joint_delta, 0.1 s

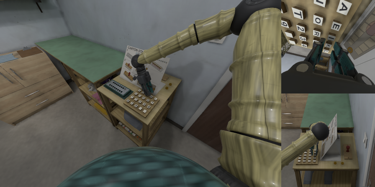R joints 126 22 47 108 -55 -81 14, 626 -109 70, -28 -31 -91, 74 -67 0, 29. Torso joints 512. Head -5 46. Camera 131 -7 563, 70 -6 -71, -8 -100 0

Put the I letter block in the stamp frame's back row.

R498499499499499502501500
